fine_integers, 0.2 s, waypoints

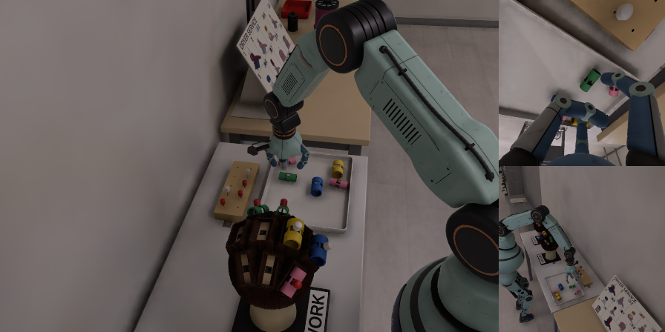R 381 -438 33, 0 -15 -99, 1 -99 15, 58, tips 0 28 102, 36 20 146, -36 21 146. Base. Camera 223 491 867, 21 -73 -65, -97 -23 -5
38109,-43827,3272,29926,91,29,5815,0,2842,10234,3595,2015,14628,-3597,2091,14629,0,0,0

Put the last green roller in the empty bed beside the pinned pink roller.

38107,-44017,2819,30112,-40,21,5806,0,2861,10184,3600,2026,14621,-3602,2103,14622,-1,-8,0
